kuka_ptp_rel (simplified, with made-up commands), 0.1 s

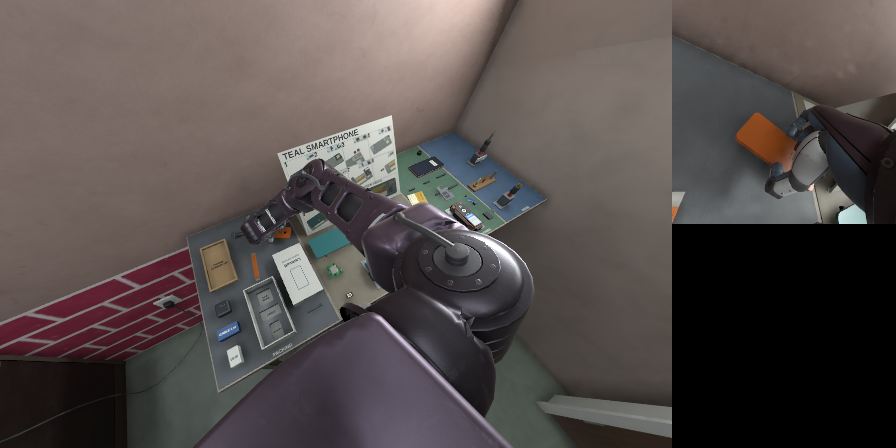R joints 67 19 -122 62 44 -61 126, 554 -180 18, 0 0 -100, 67 -75 0, 26, tips 13 13 91, 13 67 92, 6 37 54, -8 35 48, -18 34 44. Torso joints 802. Base. Camera 102 -51 708, 40 -38 -84, -69 -72 0

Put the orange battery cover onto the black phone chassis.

PTP_REL {A1 -0.01, A2 0.10, A3 -0.01, A4 0.19, A5 -0.11, A6 -0.04, A7 0.12}
GRIP(11.2)
